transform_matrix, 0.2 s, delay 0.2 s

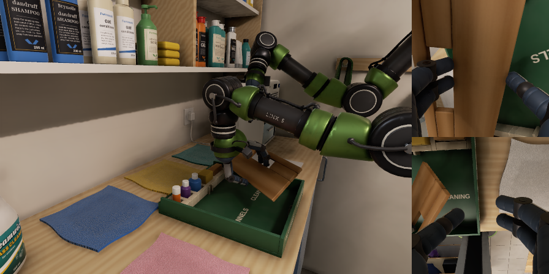R 592 -96 233, 0 0 -100, 2 -100 0, 35, tips 0 -27 145, 12 25 146, -12 25 146. L 527 91 121, -43 -54 -72, 47 55 -69, 57, tips 0 37 145, 12 -37 146, -12 -37 146. Base. Camera 371 696 386, 43 -86 -27, -89 -45 2
right matrix: 1.000 0.018 -0.003 0.592 0.018 -1.000 -0.003 -0.096 -0.003 0.003 -1.000 0.233; gripper: 0.035; thumb: 0.000 -0.027 0.145; index: 0.012 0.025 0.146; middle: -0.012 0.025 0.146
left matrix: -0.773 0.466 -0.429 0.527 0.634 0.551 -0.543 0.091 -0.017 -0.692 -0.722 0.121; gripper: 0.057; thumb: 0.000 0.037 0.145; index: 0.012 -0.037 0.146; middle: -0.012 -0.037 0.146
base: 0.000 0.000 0.000

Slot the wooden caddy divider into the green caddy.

right matrix: 1.000 0.004 -0.005 0.586 0.004 -1.000 -0.002 -0.053 -0.005 0.002 -1.000 0.242; gripper: 0.036; index: 0.012 0.026 0.147; middle: -0.012 0.026 0.147
left matrix: -0.878 0.293 -0.378 0.527 0.478 0.493 -0.727 0.090 -0.026 -0.819 -0.573 0.123; gripper: 0.042; thumb: 0.000 0.021 0.142; index: 0.012 -0.024 0.145; middle: -0.012 -0.024 0.144
